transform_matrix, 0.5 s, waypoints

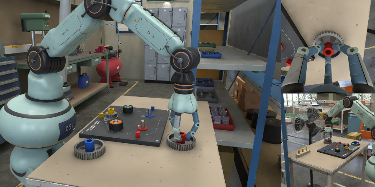R 563 -168 32, 0 0 -100, 68 -74 0, 24, tips 0 -19 147, 18 10 146, -17 10 146. Base. Camera 573 -834 359, -21 94 -27, 98 22 0
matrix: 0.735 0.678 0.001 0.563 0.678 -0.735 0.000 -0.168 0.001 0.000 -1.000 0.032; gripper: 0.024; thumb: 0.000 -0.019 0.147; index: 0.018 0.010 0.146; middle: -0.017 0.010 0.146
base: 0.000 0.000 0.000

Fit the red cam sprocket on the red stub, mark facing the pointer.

matrix: 0.710 0.705 0.000 0.538 0.705 -0.710 0.001 -0.158 0.001 0.000 -1.000 0.078; gripper: 0.007; thumb: 0.000 0.000 0.137; index: -0.004 -0.003 0.133; middle: 0.006 -0.003 0.133
